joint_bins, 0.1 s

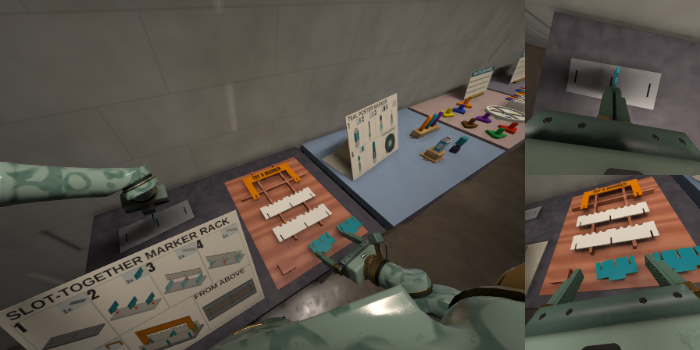R joints -49 54 -6 129 -28 -22 -104, 282 -297 70, 78 26 -57, 31 -95 -1, 110. L joints 101 29 -132 91 -131 69 69, 542 260 114, 30 28 -91, 27 -94 -20, 2. Torso joints 394. Base. Camera 125 -21 628, 66 -18 -73, -26 -97 0

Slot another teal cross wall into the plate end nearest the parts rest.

128 129 128 129 128 128 128 255 123 127 128 124 124 128 130 1 127 128 128 128
